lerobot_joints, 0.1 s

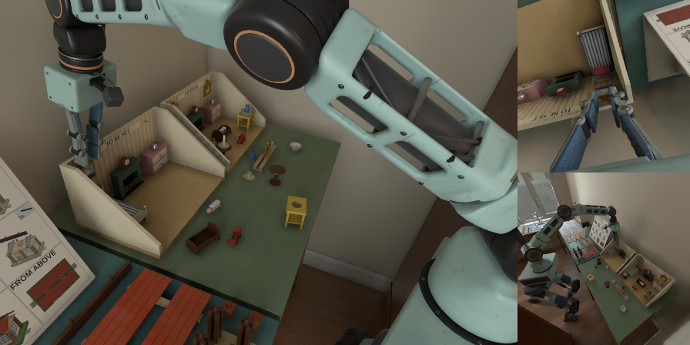R joints -36 57 -41 54 38 69 -19, 694 220 177, 17 6 -98, -35 94 0, 20. Torso joints 319. Base. Camera 103 436 557, 50 -65 -58, -74 -66 10
{"j1.pos": -35.9, "j2.pos": 56.7, "j3.pos": -41.4, "j4.pos": 54.3, "j5.pos": 37.6, "j6.pos": 69.2, "j7.pos": -18.9, "grip.pos": 15, "t1.pos": 319.4, "forward.pos": 0.0, "left.pos": 0.0, "turn_left.pos": 0.0}

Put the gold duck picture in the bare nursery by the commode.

{"j1.pos": -35.2, "j2.pos": 53.6, "j3.pos": -41.7, "j4.pos": 56.7, "j5.pos": 36.6, "j6.pos": 70.0, "j7.pos": -20.8, "grip.pos": 15, "t1.pos": 319.4, "forward.pos": -0.1, "left.pos": 0.1, "turn_left.pos": 0.0}
